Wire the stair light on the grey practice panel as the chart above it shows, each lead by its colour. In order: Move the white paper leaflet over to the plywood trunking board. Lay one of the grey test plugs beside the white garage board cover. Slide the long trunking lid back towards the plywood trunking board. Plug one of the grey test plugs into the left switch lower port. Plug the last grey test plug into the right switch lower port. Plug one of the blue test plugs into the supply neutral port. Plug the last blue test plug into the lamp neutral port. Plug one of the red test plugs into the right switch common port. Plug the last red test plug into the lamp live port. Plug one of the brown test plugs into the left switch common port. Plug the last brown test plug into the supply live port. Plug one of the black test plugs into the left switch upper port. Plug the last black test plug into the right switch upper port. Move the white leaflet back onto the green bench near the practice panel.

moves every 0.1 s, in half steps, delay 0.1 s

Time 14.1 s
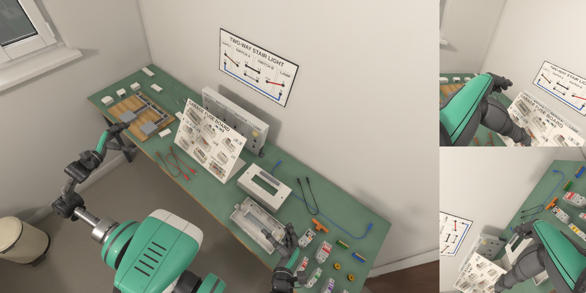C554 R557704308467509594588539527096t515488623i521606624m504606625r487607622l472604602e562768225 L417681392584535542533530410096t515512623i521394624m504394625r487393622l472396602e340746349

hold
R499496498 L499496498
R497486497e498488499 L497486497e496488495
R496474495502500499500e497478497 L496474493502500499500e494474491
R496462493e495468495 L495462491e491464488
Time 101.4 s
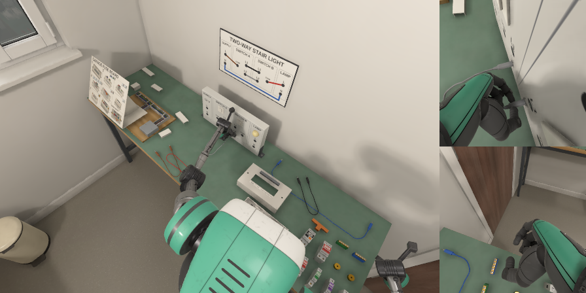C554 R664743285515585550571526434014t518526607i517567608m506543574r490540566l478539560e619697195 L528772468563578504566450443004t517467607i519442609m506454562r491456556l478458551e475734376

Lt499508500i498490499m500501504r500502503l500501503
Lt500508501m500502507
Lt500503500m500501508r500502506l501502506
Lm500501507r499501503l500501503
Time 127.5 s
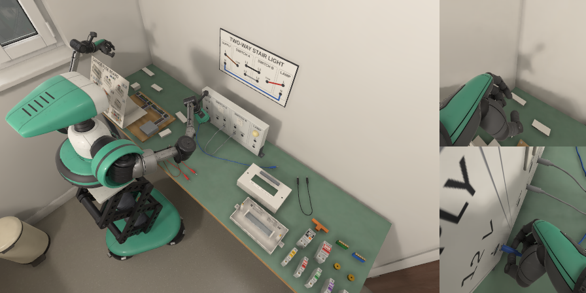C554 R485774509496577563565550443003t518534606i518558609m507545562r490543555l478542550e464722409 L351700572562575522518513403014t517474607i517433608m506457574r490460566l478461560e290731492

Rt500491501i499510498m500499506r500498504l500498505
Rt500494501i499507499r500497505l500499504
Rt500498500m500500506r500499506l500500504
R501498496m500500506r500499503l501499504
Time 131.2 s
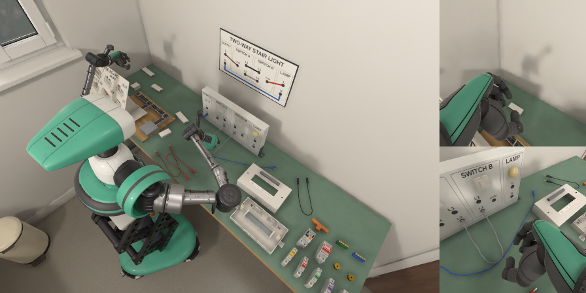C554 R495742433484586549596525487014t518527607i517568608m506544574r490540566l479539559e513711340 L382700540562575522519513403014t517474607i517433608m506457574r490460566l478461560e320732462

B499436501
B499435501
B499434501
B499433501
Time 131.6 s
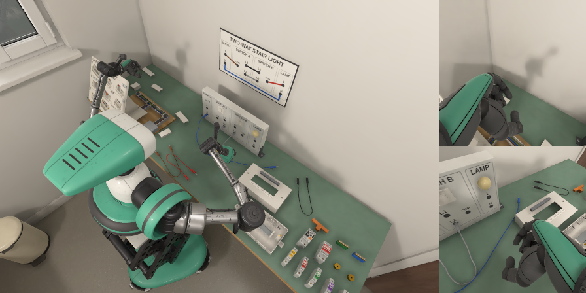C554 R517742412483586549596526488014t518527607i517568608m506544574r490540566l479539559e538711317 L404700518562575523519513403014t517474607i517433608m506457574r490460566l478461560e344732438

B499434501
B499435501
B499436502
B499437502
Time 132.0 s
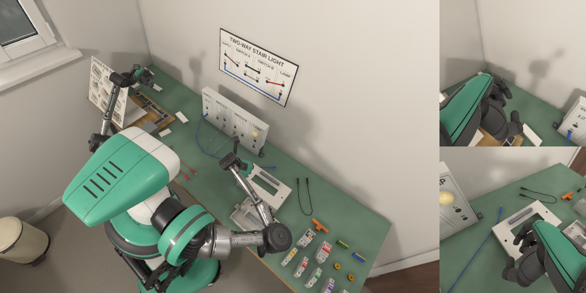C554 R538742393483586549596526488014t518527607i517568608m506544574r490540566l479539559e559711298 L424700498562575523520513403014t517474607i517433608m506457574r490460566l478461560e364732418

B500439501
B500442501
B499445501
B499449501
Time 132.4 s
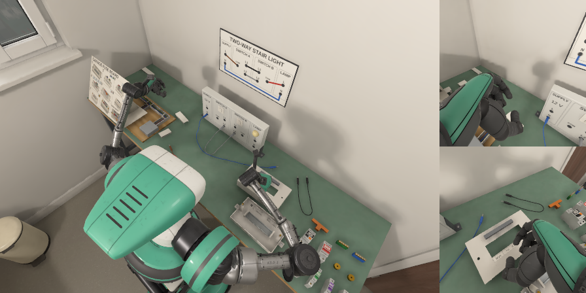C554 R554742378483586549596526488014t518527607i517568608m506544574r490540566l479539559e573711285 L440700483562575523520513403014t517474607i517433608m506457574r490460566l478461560e378732404

B499453501
B499458501
B499462500
B500467500
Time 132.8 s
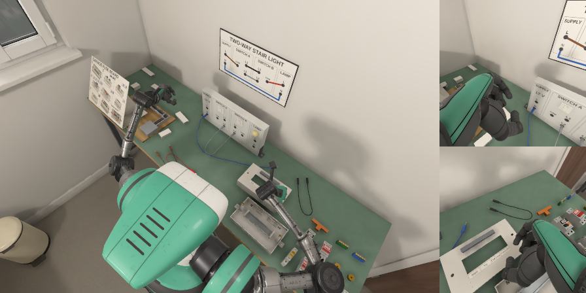C554 R569742363483586549596526489014t518527607i517568608m506544574r490540566l479539559e591711269 L455700468562575523520513403014t517474607i517433608m506457574r490460566l478461560e396732387

B500472501
B500478501
B500484500
B500489500
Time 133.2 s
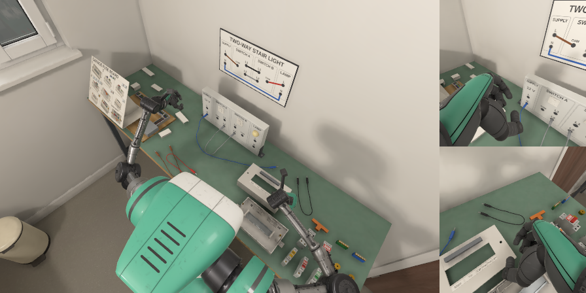C554 R577742356483586549596526489014t518527607i517568608m506544574r490540566l479539559e598711262 L462700461562575523520514403014t517474607i517433608m506457574r490460566l478461560e403732380

hold
hold
hold
hold
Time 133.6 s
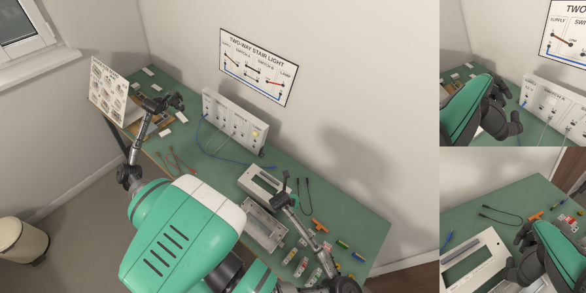C554 R577742356483586549596526489014t518527607i517568608m506544574r490540566l479539559e599711261 L463700461562575523520513403014t517474607i517433608m506457574r490460566l478461560e404732379

hold
hold
L521510486
L543524474499500502500
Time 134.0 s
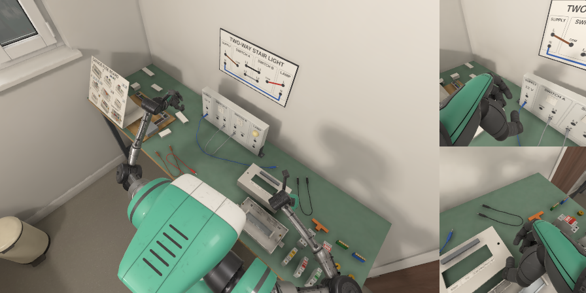C554 R577742356483586549596526489014t518527607i517568608m506544574r490540566l479539559e599711261 L464701459562575523520513403014t517474607i517433608m506457574r490460566l478461560e404732379

L562536462497500505500
L576542452496500507500
L587548447496502507500
L591548446496502507500
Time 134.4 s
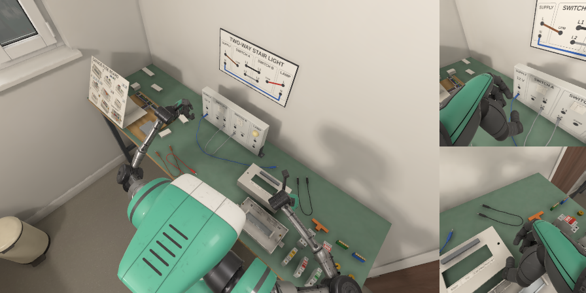C554 R577742356483586548596526489014t518527607i517568608m506544574r490540566l479539559e599711261 L477708451559578522520512403014t517474607i517433608m506457574r490460566l478461560e404734379

L594550448494502510500e504474522
L594550450494502510500e509464533
L595550451494502510500e528472540
L597550453494502510500e557494541
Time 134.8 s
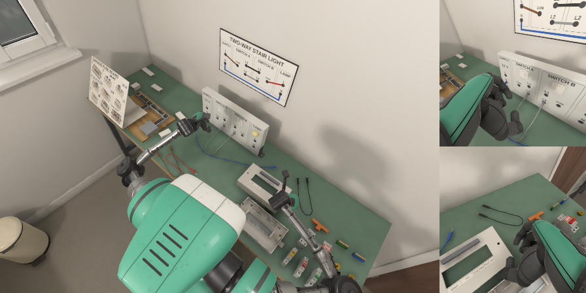C554 R577743356483586548596525489014t518527607i517568608m506544574r490540566l479539559e599711261 L497720440553583518518510402014t517474607i517433608m506457574r490460566l478461560e406729383

L598550455494502510500
L600552456494502510500
L601554458492502510500
L601554460492502510500
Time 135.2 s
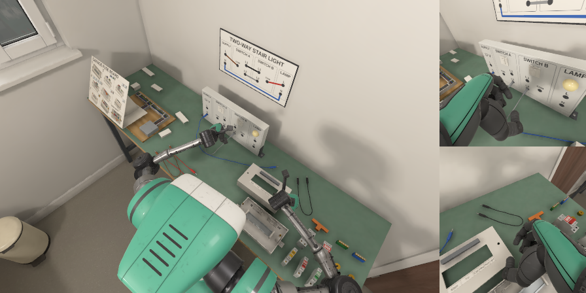C554 R577742356483586548596525489014t518527607i517568608m506544574r490540566l479539559e599711261 L520732430546588514517507402014t517474607i517433608m506457574r490460566l478461560e427733391

L602554464494502510500
L603554468496502509500
L602554472496500509500
L603554476494500508500
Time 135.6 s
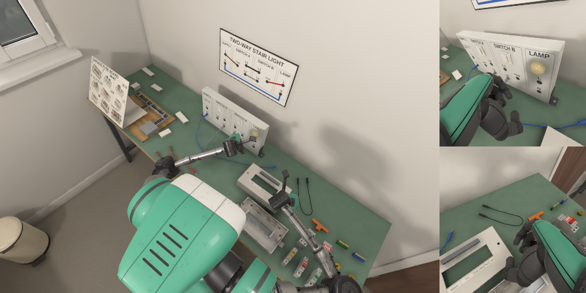C554 R577742356483586548596525489014t518527607i517568608m506544574r490540566l479539559e599711261 L542744423539591510516504401014t517474607i517433608m506457574r490460566l478461560e450739390

L602556480494502508500e591502486
L602558485496502507500e588496482
L601560489498500507500e588492474
L600560494497500505500
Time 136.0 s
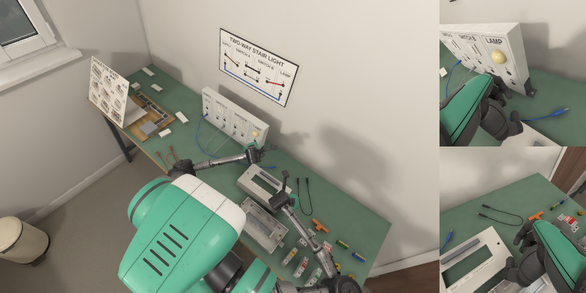C554 R577743356483586548596525489014t518527607i517568608m506544574r490540566l479539559e599712261 L561755420534594507515502401014t517474607i517433608m506457574r490460566l478461560e465739388

L588562497497502503500
L574560498497502503500
L550552501
L530542502
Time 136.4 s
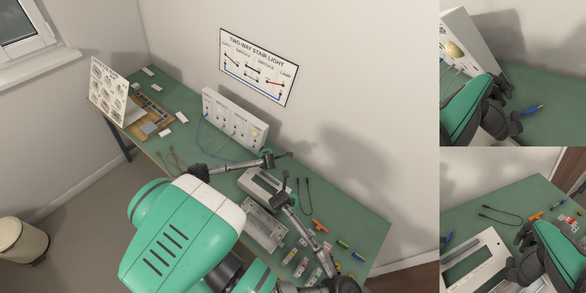C554 R577742356483586548596526489014t518527607i517568608m506544574r490540566l479539559e599711261 L579767419530595505514501401014t517474607i517433608m506457574r490460566l478461560e482736380

L511528503
L502510501500500500500
hold
hold
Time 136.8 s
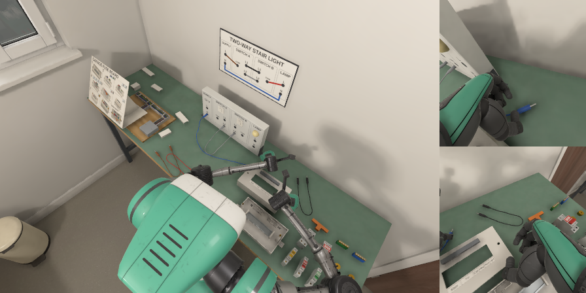C554 R577742356483586548596526489014t518527607i517568608m506544574r490540566l479539559e599711261 L582772419530595505514501401014t517474607i517433608m506457574r490460566l478461560e486735378

L502516501
L507534502
L509546502498500499500
L507550502
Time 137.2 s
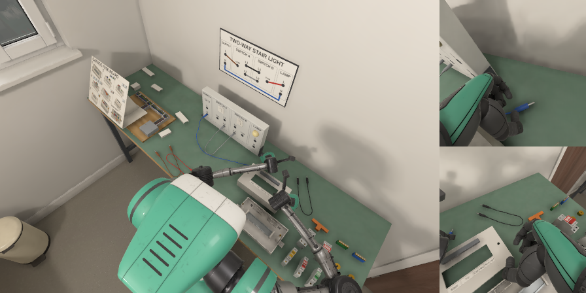C554 R577742356483586548596526489014t518527607i517568608m506544574r490540566l479539559e599711261 L583778419531595504514500401014t517474607i517433608m506457574r490460566l478461560e487736376

L504544501500502500500
L502534499
L498522501
L498514501
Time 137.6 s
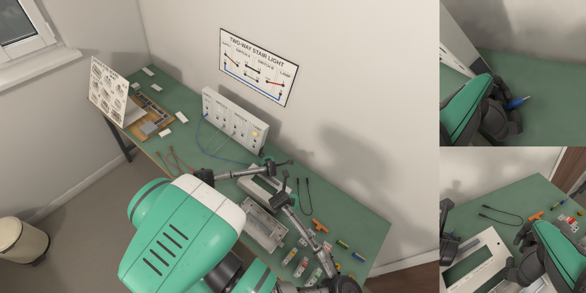C554 R577742356483586548596526489014t518527607i517568608m506544574r490540566l479539559e599711261 L584785420531595504513500401014t517474607i517433608m506457574r490460566l478461560e488737374

L500508500
hold
Lt501500500
hold
Lt501497500i501503500
Lt500495500i500505500
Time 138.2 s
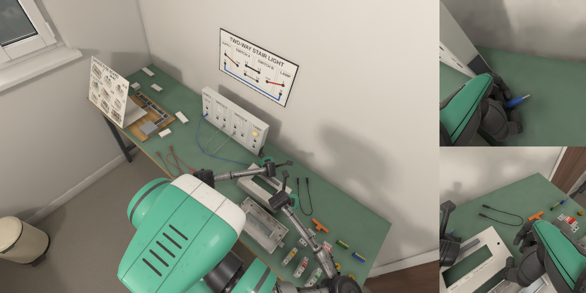C554 R577742356483586549596526489014t518527607i517568608m506544574r490540566l479539559e599711261 L584786420531595504513500401014t517473606i517433608m506457574r490460566l478461560e488737374

Li500505500
Li501505500
Lt500498500i501505500
Lt500498500i501505500
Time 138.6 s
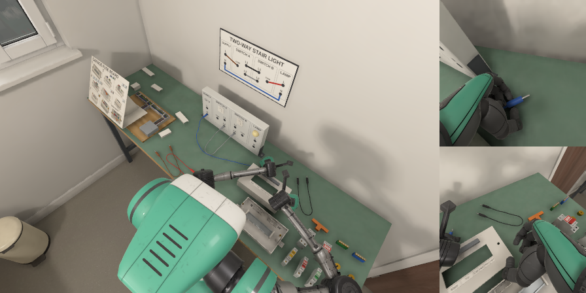C554 R577742356483586549596526489014t518527607i517568608m506544574r490540566l479539559e599711261 L584787420531595504513500401006t518469606i518439608m506457574r490460566l478461560e489737374

Lt500497500i500505500
Lt500497500i500505500
Lt500500499i500501499
Lt501496498i501505497m500500498r500500498l500499498
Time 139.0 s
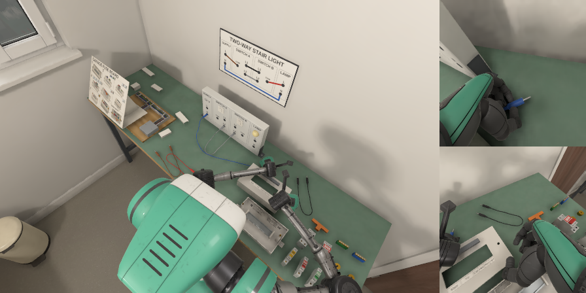C554 R577742356483586549596526489014t518527607i517568608m506544574r490540566l479539559e599711261 L584786420531595504513500401002t518467606i518443608m506457574r490460566l478461560e488737374

Lt501491496i502508495m500500497r500500497l501500497
Lt501490495i502509495m500500497r500500497l501499497
Lt500491496i501508496m500500497r500500497l501499497
L500494500t500495498i500505498m500500497r500500497
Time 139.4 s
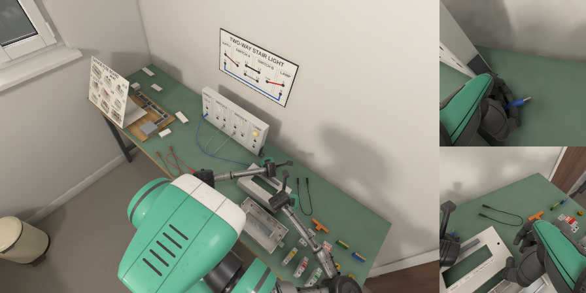C554 R577742356483586549596526489014t518527607i517568608m506544574r490540566l479539559e599711261 L584787420531595504513500401000t518465605i520444607m506456571r490460563l479461557e488737374

L500488500t500496499i500504499m500500497r500500497l500500498
L500478500m500500497r500499497l500500498
L498470501m500500497l500500498
L498464501i501505497m500500497r500499497l500499498e497488513
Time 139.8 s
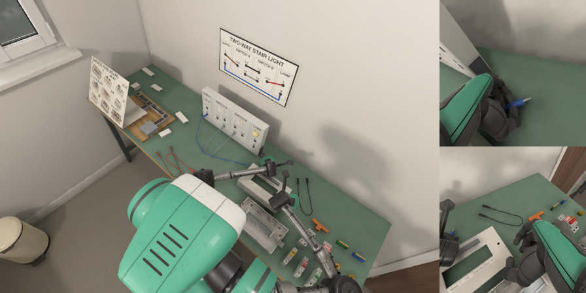C554 R577742356483586548596526489014t518527607i517568608m506544574r490540566l479539559e599711261 L584784419531595504513500401000t517466606i519444608m506456567r490460559l479460554e488737374

L501464502e497488513
L501476502m500499498r500499498l500499499
hold
hold
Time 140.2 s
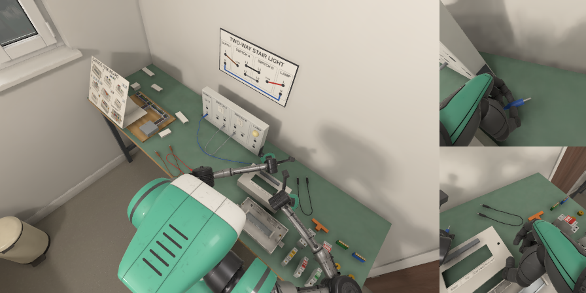C554 R577743356483586548596526489014t518527607i517568608m506544574r490540566l479539559e599711261 L584778420531595504513500401001t517466606i519444608m506456564r490458556l478459552e488735376

Lm500499499r499499499l500499499
L499496498
L491474498498496499500
L481452499493490498500
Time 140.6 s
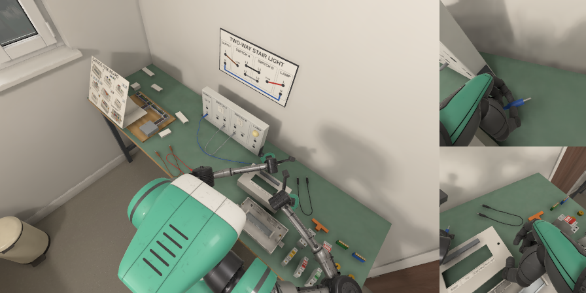C554 R577742356483586549596526489014t518527607i517568608m506544574r490540566l479539559e599711261 L583777420531595504514500401002t517466606i519444608m506455563r490457556l478458551e488735376

L461440500487482497500
L440442502481474497500t501495497i501506497
L425456506476466494500t501494497i501507496
L418472512473462491500t501492496i501508495
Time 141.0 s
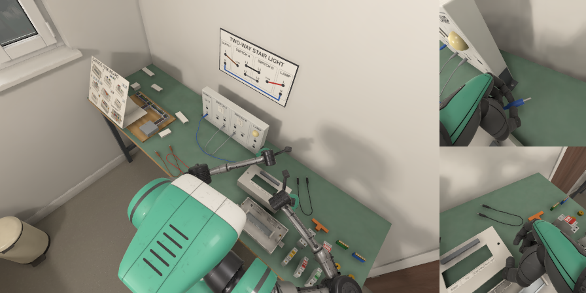C554 R577742356483586549596526489014t518527607i517568608m506544574r490540566l479539559e599711261 L574765419533594499528489405001t517466606i519444608m506455563r489457556l478458551e484736380

L416490519474460488500i502509495e452520515
L419506522474460488500t501490495
L424518525474460486500i502510494
L429528528475460486500t502489495i502511494
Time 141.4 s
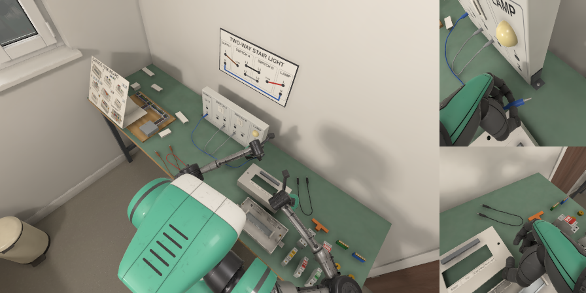C554 R577742356483586549596526489014t518527607i517568608m506544574r490540566l479539559e599711261 L557764423543590492552468421001t517465606i519445608m506455563r489457556l478458551e474740382

L439534533479464485500t501491496i501509495
L453538540482470486500t501494497i501506497r500499500
L478532539489480491500t501495498i501505498
L501522535495490497500
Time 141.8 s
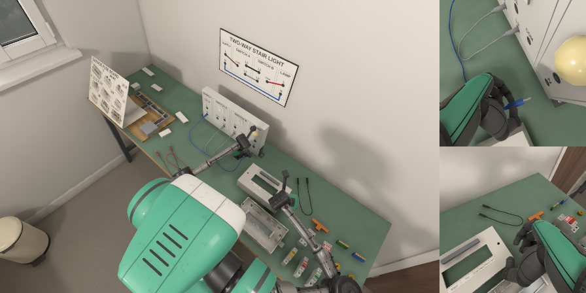C554 R577742356483586549596526489014t518527607i517568608m506544574r490540566l479539559e599711261 L546771431555583491564451441001t518465606i519444608m506455563r490457556l478458551e465746381

L508510521498496501500
L504502507500498500500i501506496
Li501506497
hold
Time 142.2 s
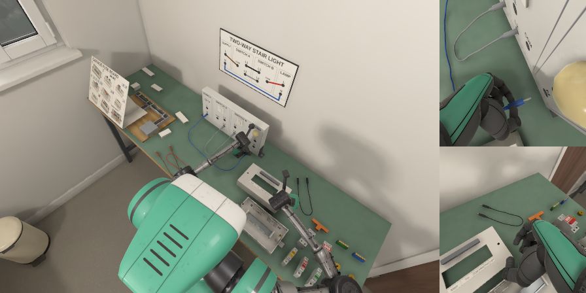C554 R577743356483586548596526489014t518527607i517568608m506544574r490540566l479539559e599711261 L547773435556582492566450444001t518466606i519444608m506455563r490457556l478458551e467745381

L500500500502500499500
L507502504505500496500
L513502511507498494500
L514502513508498492500
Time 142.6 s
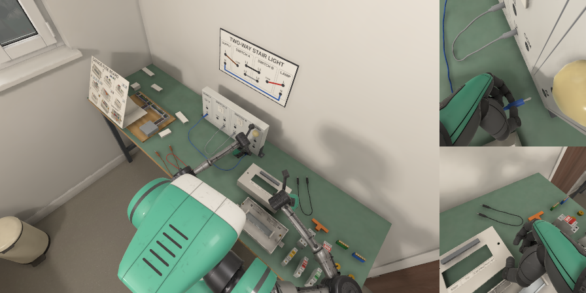C554 R577742356483586548596526489014t518527607i517568608m506544574r490540566l479539559e599711261 L548773436558581494565450443001t518466606i519444608m506455563r490457556l478458551e467745381

L514500515508498492500
L512500513507498496500
L511498509
L508500508
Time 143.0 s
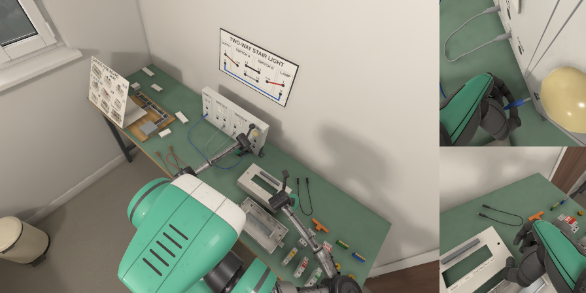C554 R577742356483586548596526489014t518527607i517568608m506544574r490540566l479539559e599711261 L551773439561580499564450441001t518466606i519444608m506455563r490457556l478458551e468745381

L506500507
L506498507
L506498507
L506500507
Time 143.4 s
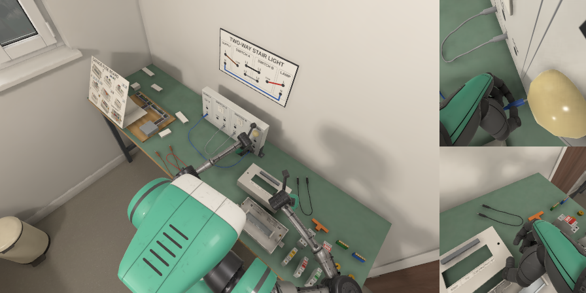C554 R577742356483586548596526489014t518527607i517568608m506544574r490540566l479539559e599711261 L553773440561580499564450441001t518466606i519444608m506455563r490457556l478458551e470743381

L505500505
hold
hold
Lt501493497i502507496
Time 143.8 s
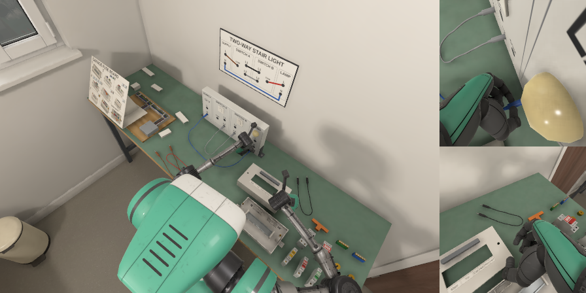C554 R577742356483586549596526489014t518527607i517568608m506544574r490540566l479539559e599711261 L553773441561580499564450441001t517466606i519444608m506455563r490457556l478458551e470743381

Lt501492496i502508495
L500498500t501490496i502510494
L497498497t501490495i501511494
L494498491t502489495i501511493e486504504
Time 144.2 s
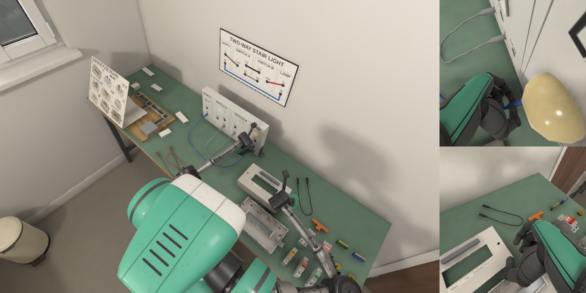C554 R577742356483586548596526489014t518527607i517568608m506544574r490540566l479539559e599711261 L553773440561580499564450441001t518465606i521444608m506455563r490457556l478458551e470743381

L488498485
L483498482
L483500484t501493496i502508495
L486500487t500496498i501505497
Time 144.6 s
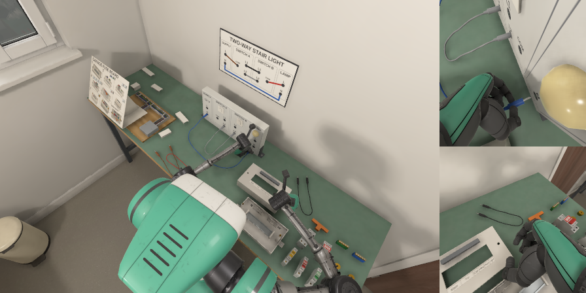C554 R577742356483586548596526489014t518527607i517568608m506544574r490540566l479539559e599711261 L550773438561579499564450441000t518465606i519445608m506455563r490457556l478458551e467745381

L491500490
L494500493
L495500495t501495498
hold
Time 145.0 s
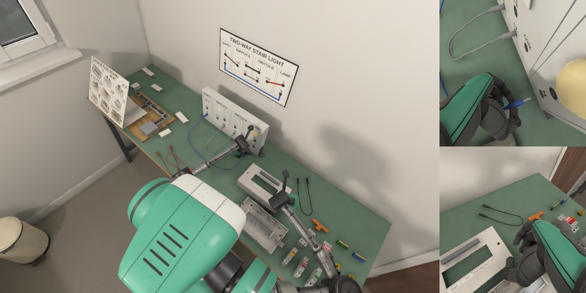C554 R577742356483586548596526489014t518527607i517568608m506544574r490540566l479539559e599711261 L548773436561580499564450441001t518466606i519444608m506455563r490457556l478458551e464747381

hold
hold
L508500508498502501500
L514500515
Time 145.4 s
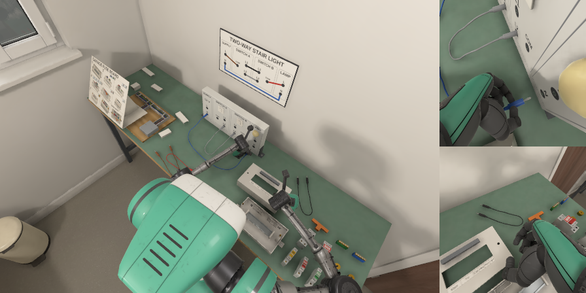C554 R577742356483586549596526489014t518527607i517568608m506544574r490540566l479539559e599711261 L549773436560580498564450441001t518466606i519444608m506455563r490457556l478458551e465746381

L514500515498502501500
L511500511
L508500508
L508500506
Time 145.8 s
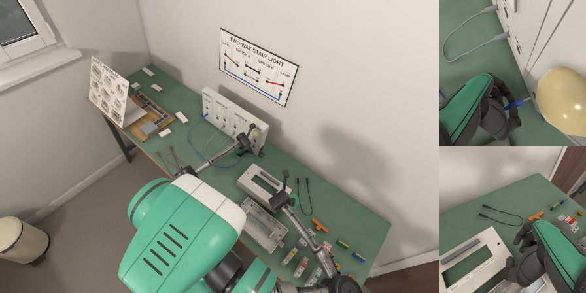C554 R577742356483586548596526489014t518527607i517568608m506544574r490540566l479539559e599711261 L551774439560580497563450441001t518466606i519444608m506455563r490457556l478458551e468744382

L506498507
L506498507
L506500507
L504500505
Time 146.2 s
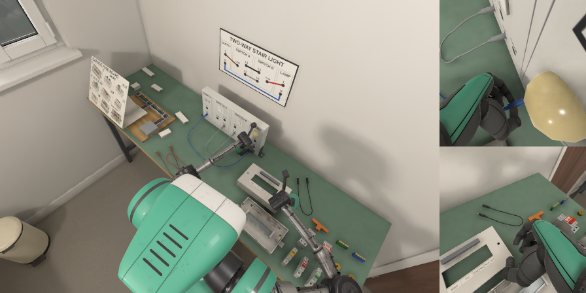C554 R577742356483586549596526489014t518527607i517568608m506544574r490540566l479539559e599711261 L553774440560580497563450441001t518466606i519444608m506455563r490457556l478458551e470743382

hold
hold
hold
hold
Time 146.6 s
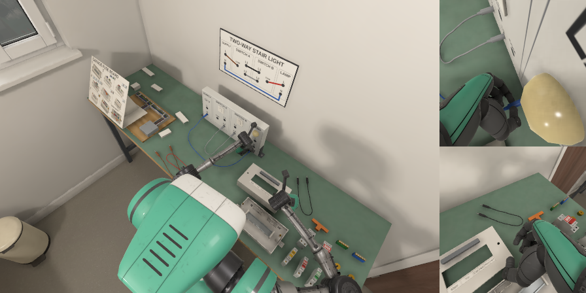C554 R577742356483586549596526489014t518527607i517568608m506544574r490540566l479539559e599711261 L553774440560580497563450441001t517466606i519444608m506455563r490457556l478458551e470743382

L497500497
L491500490i501506497
L486500485
L483500482
L485498483
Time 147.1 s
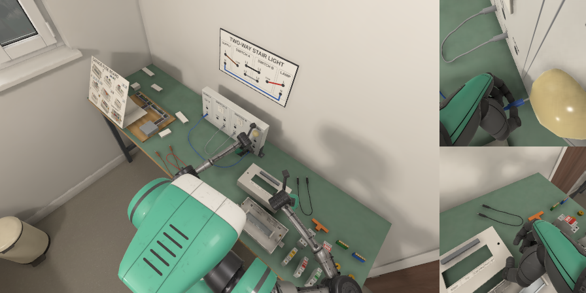C554 R577742356483586548596526489014t518527607i517568608m506544574r490540566l479539559e599711261 L551774438560580497563450441001t518466606i519444608m506455563r490457556l478458551e467745381

L488498487
L491500490
L492500494
L495500495
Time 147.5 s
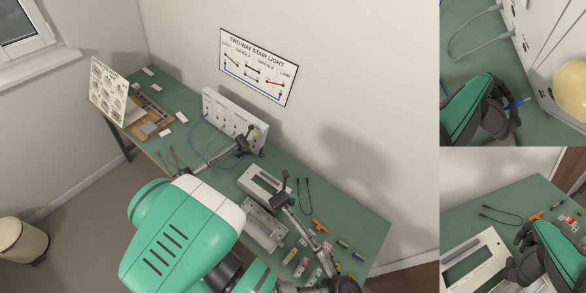C554 R577742356483586549596526489014t518527607i517568608m506544574r490540566l479539559e599711261 L549774436560580497563450441001t518466606i519445608m506455563r490457556l478458551e465747380

hold
hold
hold
L509496510502502499500
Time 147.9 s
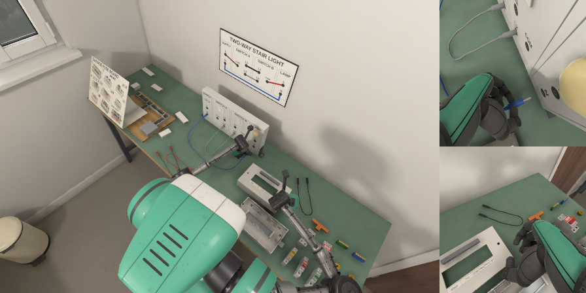C554 R577742356483586549596526489014t518527607i517568608m506544574r490540566l479539559e599711261 L548774435560580497563450441001t518466606i519445608m506455563r490457556l478458551e464747380

L515492519501502498500
L515494517
L511498511
L508498508
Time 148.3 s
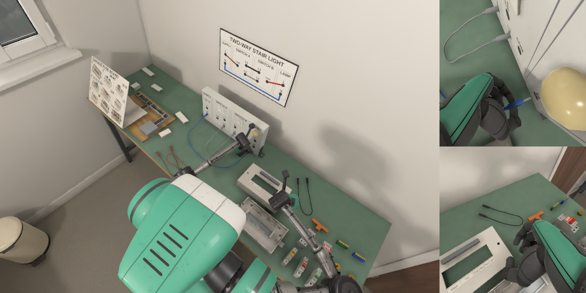C554 R577742356483586548596526489014t518527607i517568608m506544574r490540566l479539559e599711261 L551773438561579497562449440001t518466606i519445608m506455563r490457556l478458551e467745381

L506498507
L506498507
L506500507
L506500507
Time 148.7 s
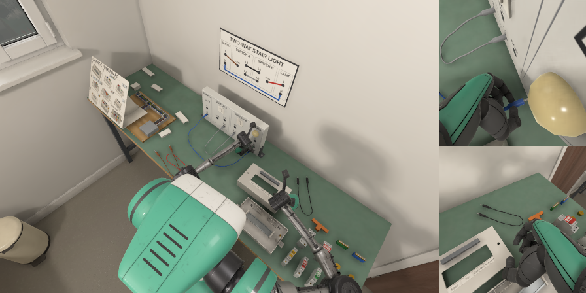C554 R577742356483586549596526489014t518527607i517568608m506544574r490540566l479539559e599711261 L552773440561579497562449440001t517466606i519444608m506455563r490457556l478458551e469743382

L505498505
L505498505502500499500t501493497i501507496
Lt502492496i502508495
Lt502491496i502509495
